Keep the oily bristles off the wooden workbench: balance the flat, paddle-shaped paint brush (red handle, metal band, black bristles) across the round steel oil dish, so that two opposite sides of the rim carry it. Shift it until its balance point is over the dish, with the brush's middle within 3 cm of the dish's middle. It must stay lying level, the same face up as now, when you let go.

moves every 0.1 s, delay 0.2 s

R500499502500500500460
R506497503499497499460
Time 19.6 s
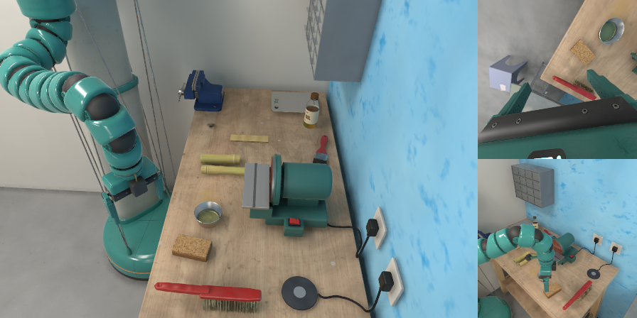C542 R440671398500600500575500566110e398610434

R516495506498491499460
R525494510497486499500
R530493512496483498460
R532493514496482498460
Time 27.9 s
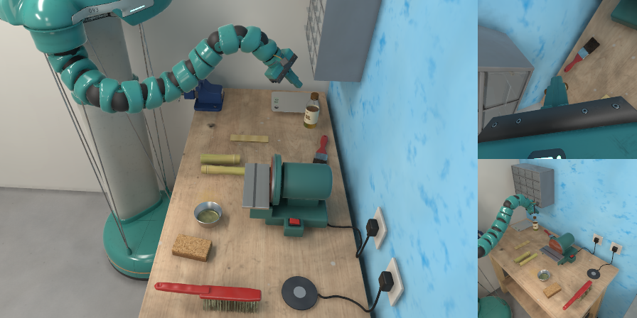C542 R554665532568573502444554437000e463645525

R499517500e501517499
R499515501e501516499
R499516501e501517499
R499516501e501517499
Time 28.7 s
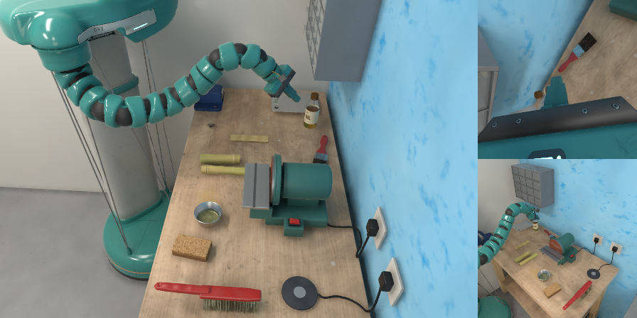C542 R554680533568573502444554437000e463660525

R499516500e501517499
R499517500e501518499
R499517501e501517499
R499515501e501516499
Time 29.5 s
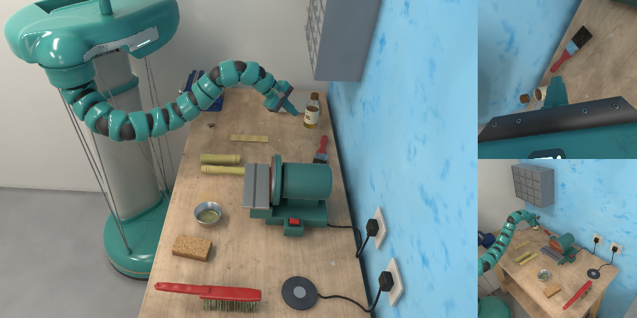C542 R554695533568573502444554437000e463675525

R499517501e500519500
R499519501e501520500
R499519501e500519500
R499516501e500516499
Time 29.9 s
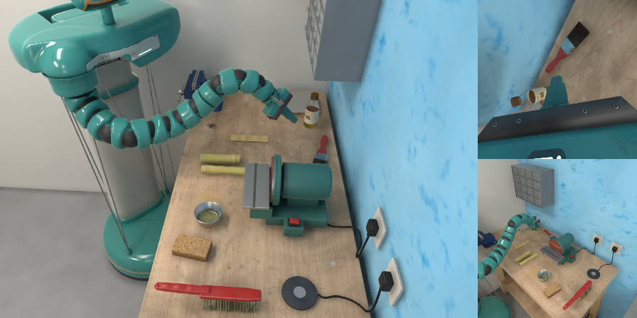C542 R554703533568573502444554437000e463683525

R499512500e501514499
R499508500e503511498
R499504501
hold
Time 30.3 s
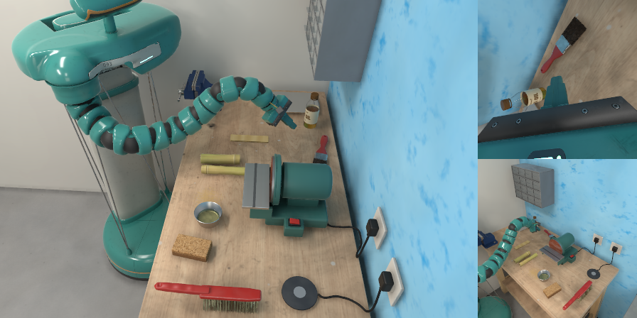C542 R554710532568573502444554437000e463690525

hold
hold
R501500500499500500500
R507501500496498498500
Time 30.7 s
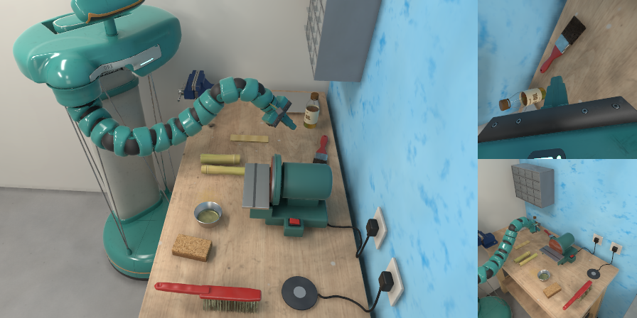C542 R554710533568573502444554437000e463692525

R514502501492495497500
R520503501489493495500
R523505501488491494500
R524506501487491494500
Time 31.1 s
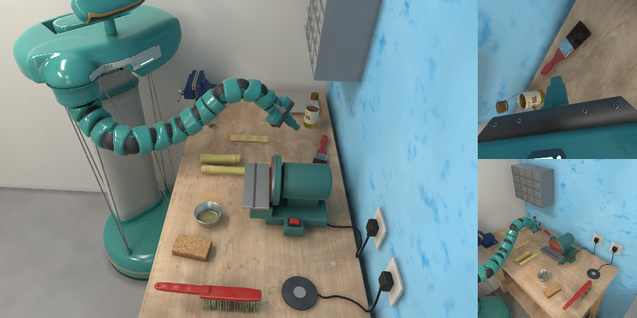C542 R559711532570571499448550431000e464691524

R524507501487491493500
R523509502487491493500
R523509501487491493500
R522510501487490493500
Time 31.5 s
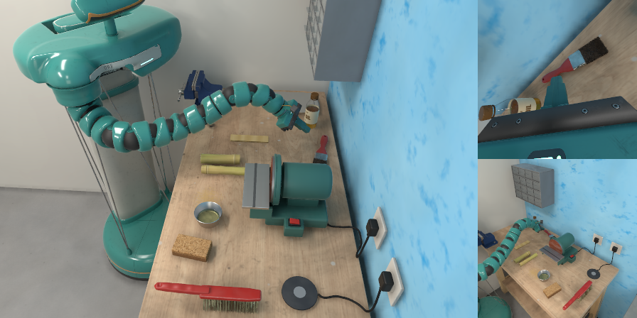C542 R569714533576564496462540416000e468688522

R522512501487490494500e510498503
R521511500486491494500
R520513503487491493500
R518513502488492493500
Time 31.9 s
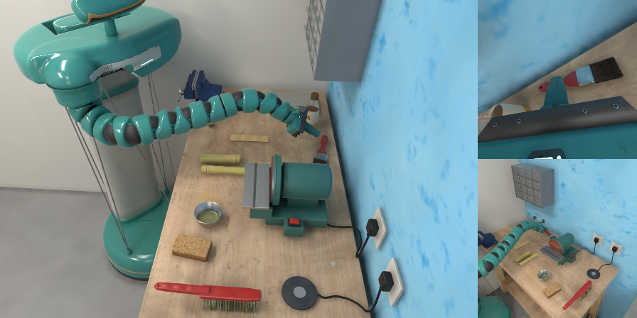C542 R580719533582557495477525406000e472685522

R516513501489493495500e510514506
R512513502491494496500
R509512501494496497500
R505508501
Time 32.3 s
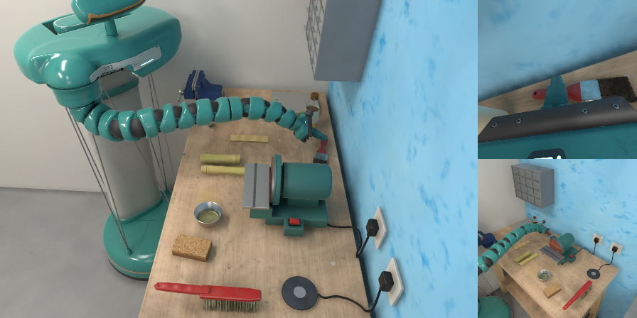C542 R588724533587549496489510401000e476686526

hold
hold
R499499501
hold
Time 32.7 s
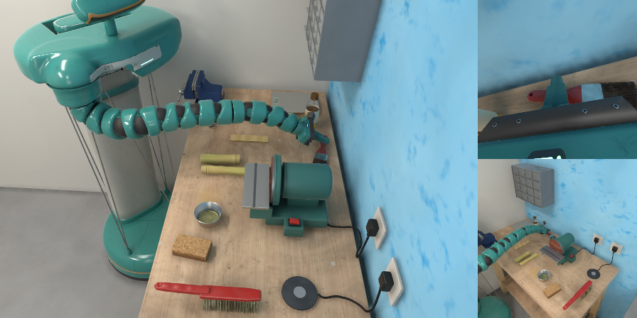C542 R590727533588547496492507401000e478689527

R499500501
hold
hold
hold
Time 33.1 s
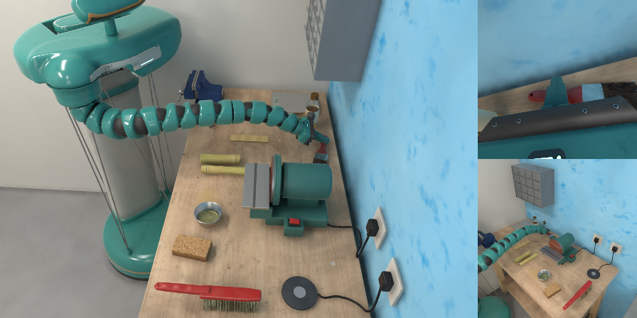C542 R590727533588547496492507401000e478689527

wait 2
R503508500
R506517500
R505519500499500500500
R501514501
R493507505500502504500
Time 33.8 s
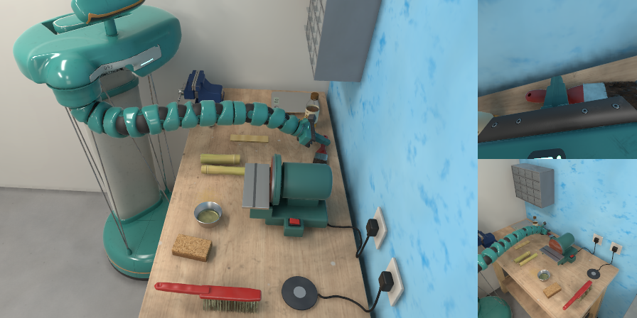C542 R591731534588547497492507401000e480691529

R485501508500503509500
R479501509499504512500e496486506
R477501509499504513500
R475502509500504514500
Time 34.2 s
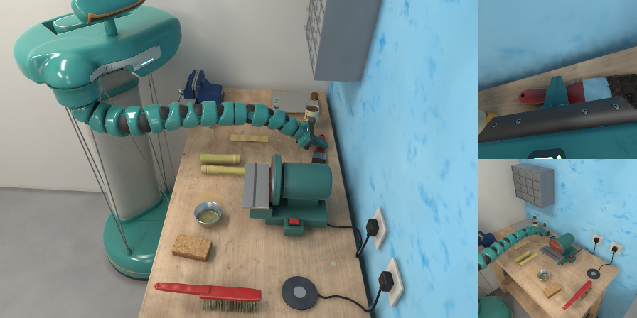C542 R589735535585553494490506401000e480692532

R474501507501504514500
R474501504501504514500
R474501500501504515500
R474501497501504516500
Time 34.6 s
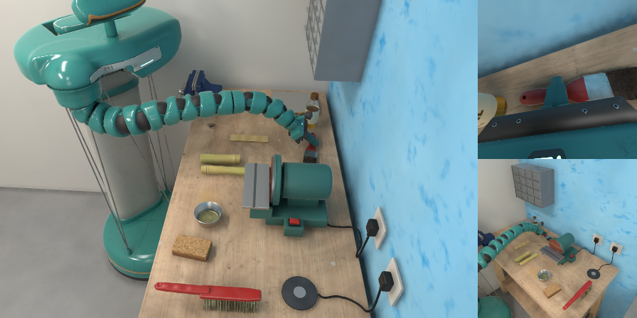C542 R580736539573567490484503401000e478683535

R474500494502504515500
R477499492502504513500e502515494
R480497492502503512540e503518496
R484492494502504509540e503503501
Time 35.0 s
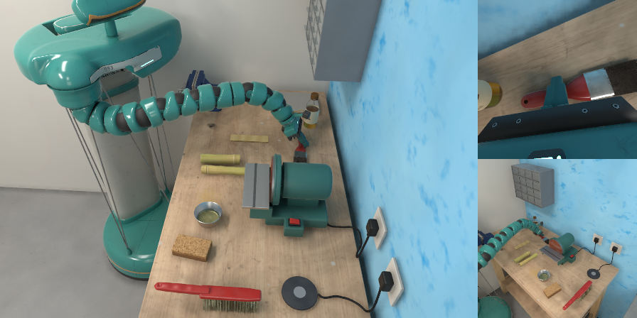C542 R569737537557581488477501403000e478676535

R489483499501505505540e501489506
R486473501501508503540
R480474498501510504540e497494505
R478480495501510504533
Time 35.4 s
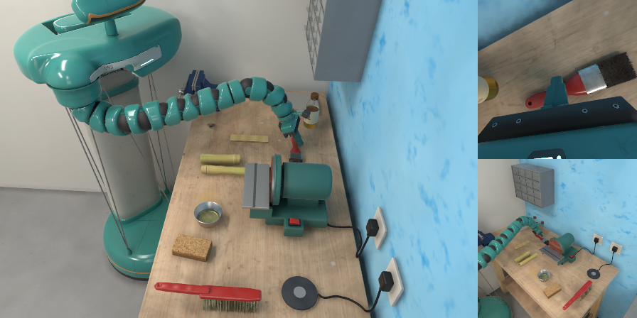C542 R563732536546588487472501404000e479679535

R479489497501508504500
R486495497500505503500
hold
R498499500
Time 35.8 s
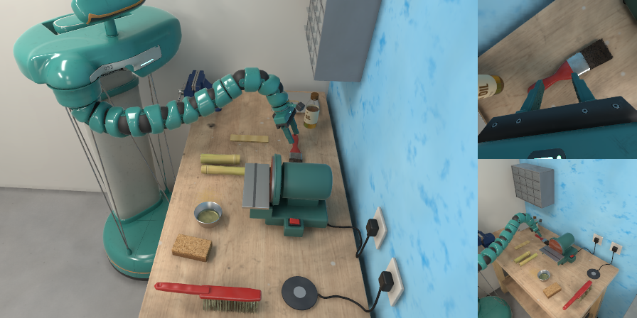C542 R555724534540590483460501408054e477680536

hold
hold
R500501502498505498538
R503504503497510495500
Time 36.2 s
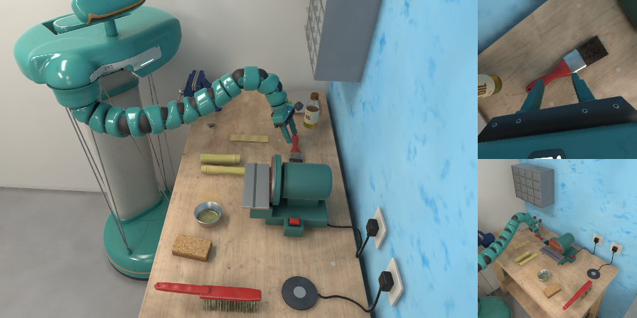C542 R554724534538591482458500409054e476679537

R504506505496511494500
R504507503495512493500
R503507503495512493500
R502508502495513493500
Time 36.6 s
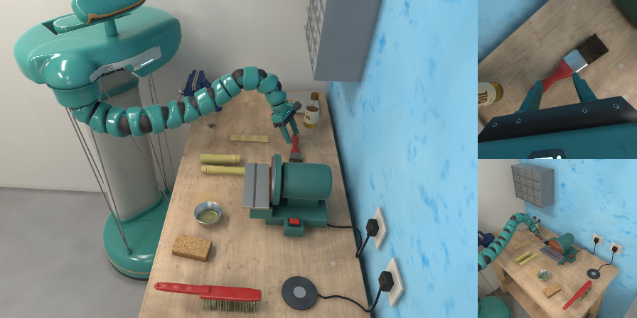C542 R555725535541588475448499414068e476682542

R502508501495513494500e501512524
R501509501495512494500e500511522
R500511501495510494500e499510515
R500512501496508495500e500508511
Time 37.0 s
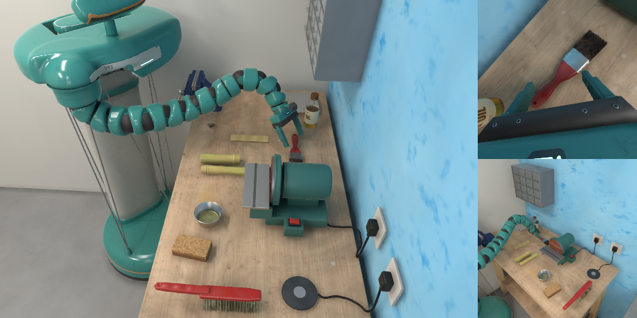C542 R557729536543582461433500425092e476687551

R500512501e500508507
R498512502500502500500e502508503
R494506503502502502500
R490502505503503503460
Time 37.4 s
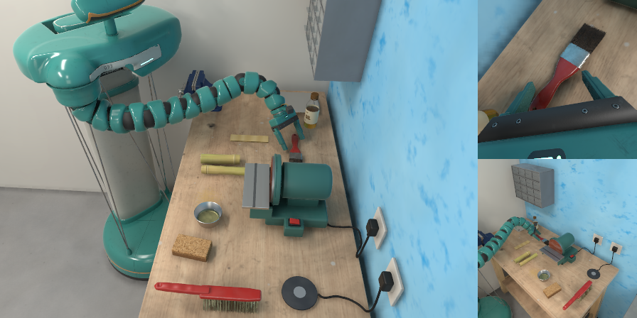C542 R557735536543577452425500434092e476690556

R488500506505503504460
R487500506506504504460
R487500504506505505500
R486500503506505505460
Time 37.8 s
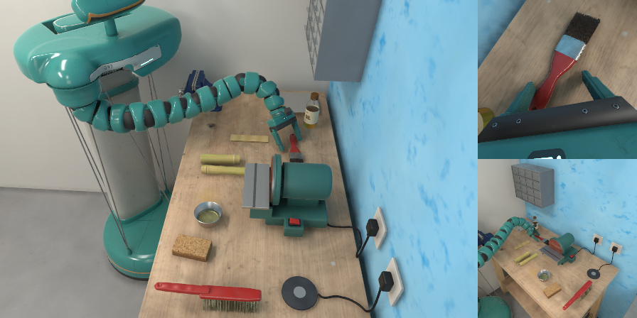C542 R554737538538580454423500437092e476690557

R486500502506504505477
R487501501506504504500
R488500499505504504500
R490499499505503504500
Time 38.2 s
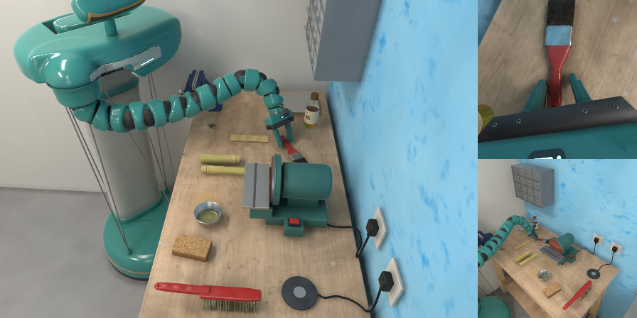C542 R549737539530586460419501442046e476687555

R493498499504502502500
R496499499
R498500500500501501500
hold
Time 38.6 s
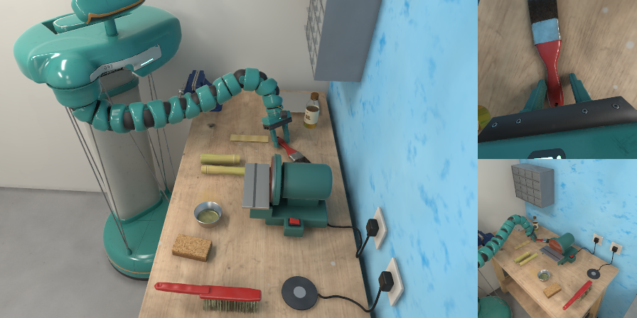C542 R545737539524590465416501446046e476687553

hold
hold
R499500500500498500460
R500500500500497500460
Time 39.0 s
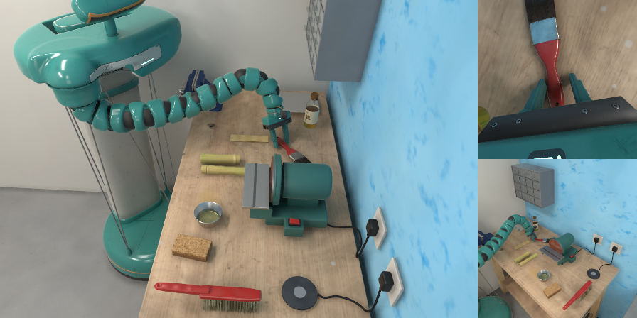C542 R545737539523591464416500446046e476686553

R500500500500498500460
hold
R499499501500500499462
hold
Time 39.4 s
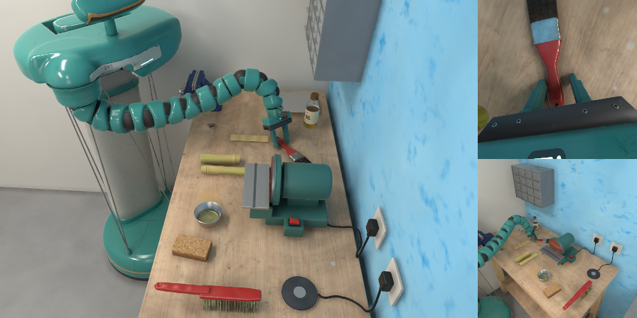C542 R545737539523591465417500444038e476686552

R499499500500500500500
hold
hold
hold
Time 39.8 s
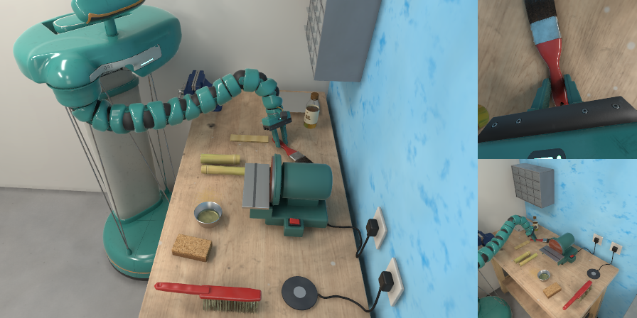C542 R545737539524591465417500444028e476687552

hold
R499498501
R499495501
R498489500e500493502
R498484500e500487502
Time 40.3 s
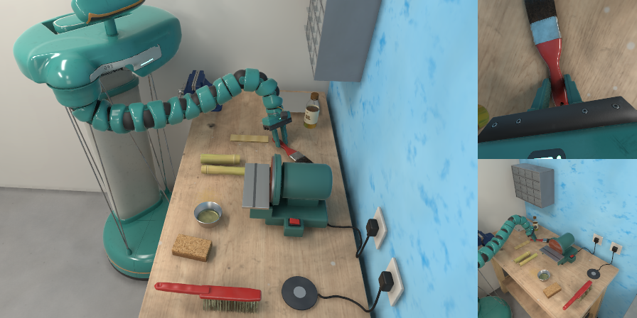C542 R545737539524591465417500444028e476687552

R499480500e500481501
R499476500e501476499
R499471500e501473499
R499470500e501471499
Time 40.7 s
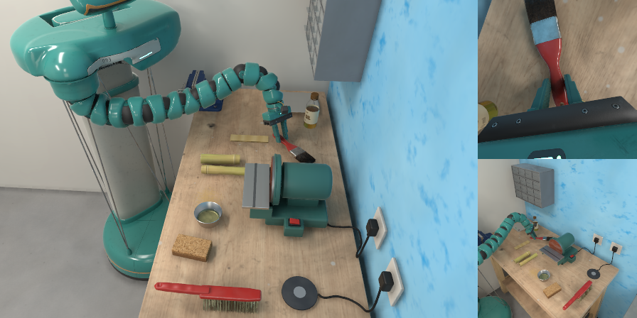C542 R545730539524591465417500444028e476681553

R499472500e501473499
R499476500e501476500
R499476500e501477500
R498476500e500477500
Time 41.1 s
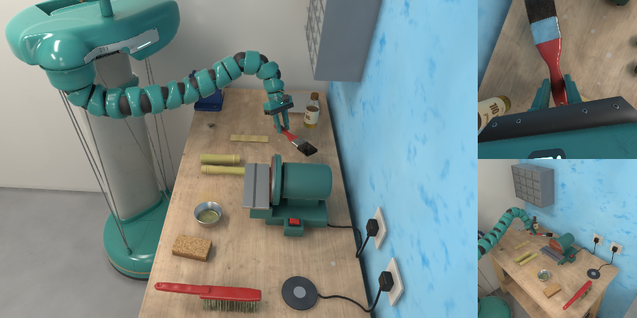C542 R545718539524591465417500444028e476669552

R499476500
R499486500e501487500
R499485500e500486501
R499479500e500481501
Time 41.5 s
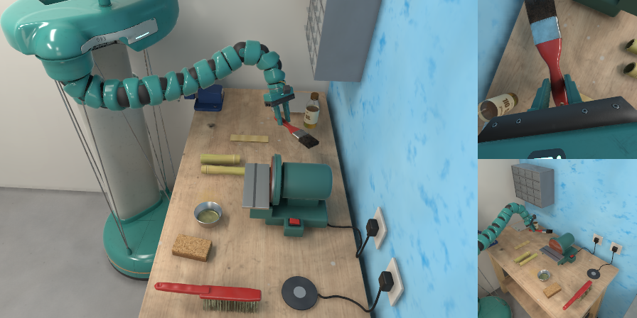C542 R545709539524591465417500444028e476660552

R498477501e500478500
R498476501e500477500
R499475500e501475499
R499475500e501475499
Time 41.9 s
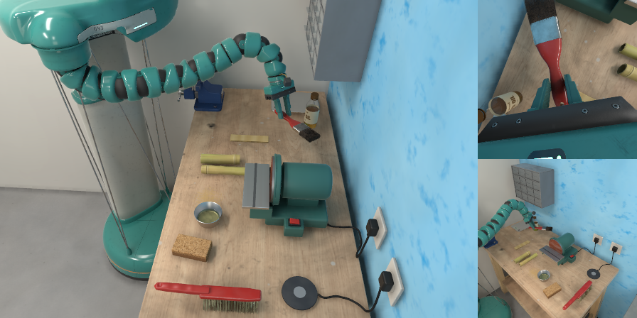C542 R545701539524591465417500444028e476652553

R499476500e501477500
R499476500
hold
hold
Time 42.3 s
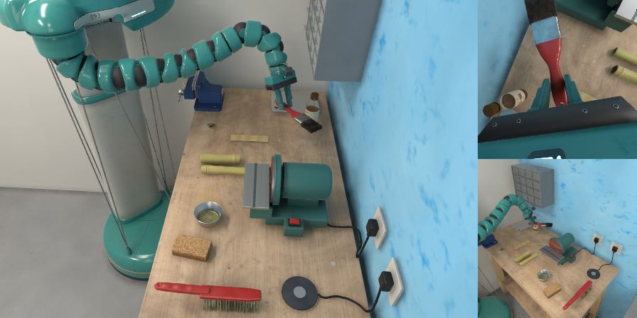C542 R545691539524591465417500444028e476642552

hold
hold
hold
hold
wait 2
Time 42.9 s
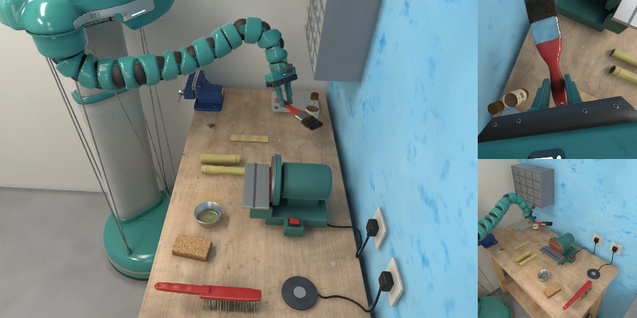C542 R545689539524591465417500444028e476639552

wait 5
R489510505
R480520510e488541506
R478522508e484538505
R479515502e487526501
R481512499e486519498
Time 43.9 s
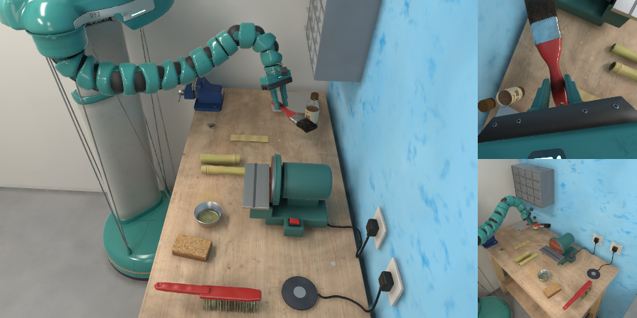C542 R540694541524591465417501444028e474648554

R481511499e485513496
R480510499e483509495
R476510495e479509492
R474508491e476510493
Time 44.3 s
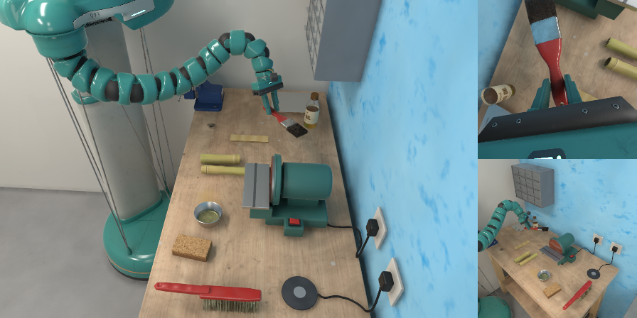C542 R533699541524591465417501444028e467657554

R473506489e475511499
R471505487e474514508
R468503482499500500500e472517519
R464504478e471517524
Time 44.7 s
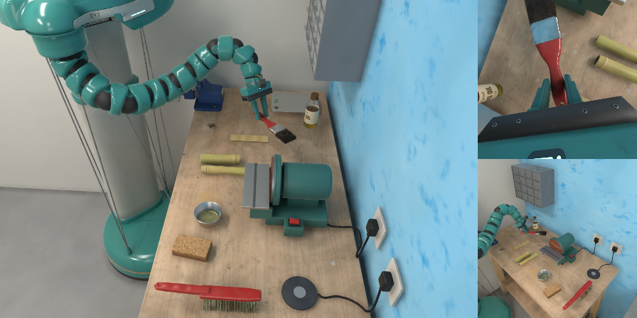C542 R522703537524591466417501444028e457662552

R460503472e473514524
R458503467e478511520
R459503463498502501500e484511514
R461501462498503501500
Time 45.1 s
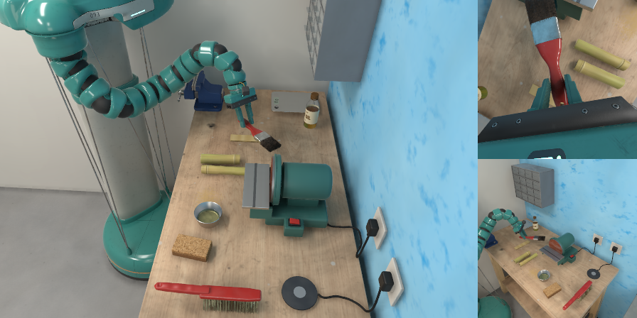C542 R507705526525591467417502444028e444668560

R462500461498507501500
R462500459499513501500
R464500456499516501500
R467501455499517501500
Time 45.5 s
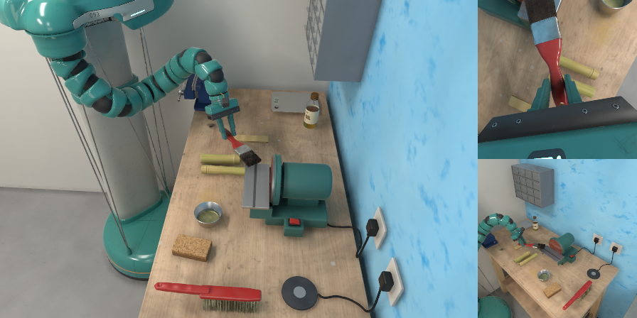C542 R490706509522591464413501450028e438671563

R470503452498517501500
R473504451498517500500
R478507449499517500500
R483510449499517500500
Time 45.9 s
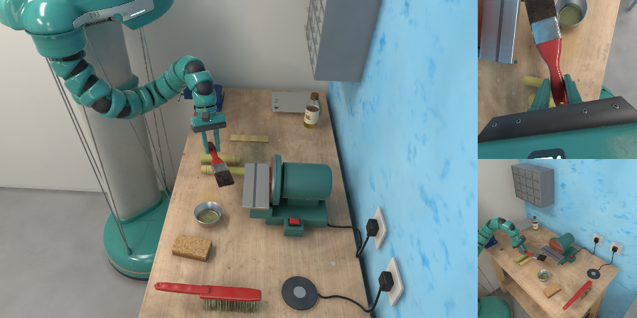C542 R477708490511591460404500473028e440674556

R492515452500513500500
R501518458500508499500
R507518467
R510516479
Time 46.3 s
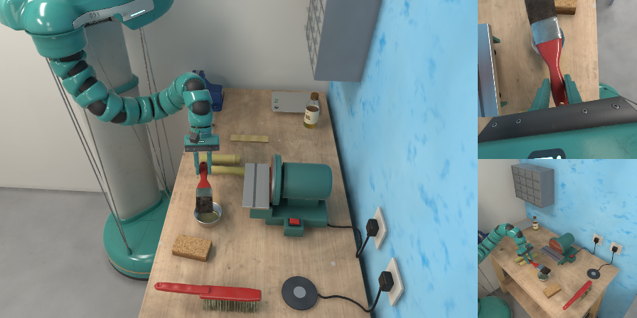C542 R471713468502591458400499494028e445680538

R508510489
R504504497
R502500501
Re498494502
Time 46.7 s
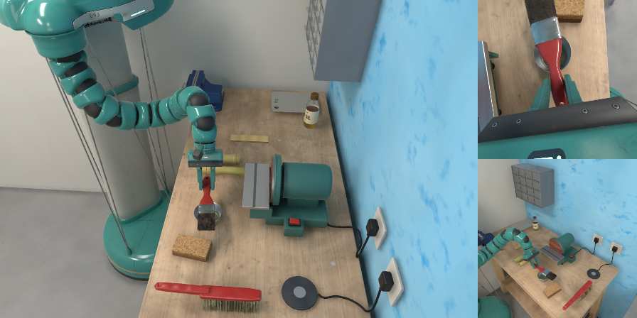C542 R475719459502591458400500496028e446684527

hold
hold
hold
hold
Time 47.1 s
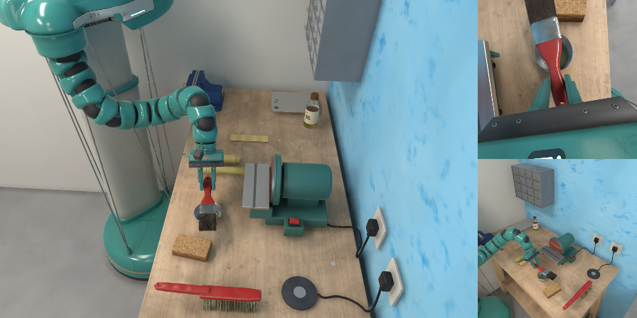C542 R475719460502591458400500496028e445682528

hold
R500499502
hold
hold
R500499501
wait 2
R500507501
R500514501
